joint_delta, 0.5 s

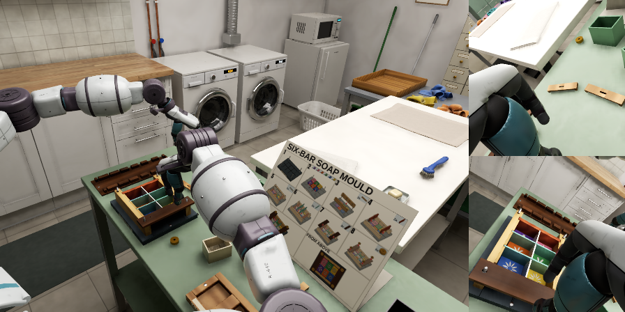R joints 129 55 -73 118 102 -68 -4, 645 -99 135, 0 0 -100, 37 93 0, 14, tips 22 34 153, 23 83 155, 9 54 93. L joints 141 35 -98 75 105 -56 -7, 932 98 109, -1 0 -100, -70 72 0, 23, tips 21 -27 153, 22 -88 155, 8 -54 93. Torso joints 256. Base. Camera 116 -646 728, 72 46 -52, 56 -83 4

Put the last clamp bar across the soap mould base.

R500500500501499501500499t500499500i500501500m500500500 L495433467393454527601489t501493500i501506500m500500500
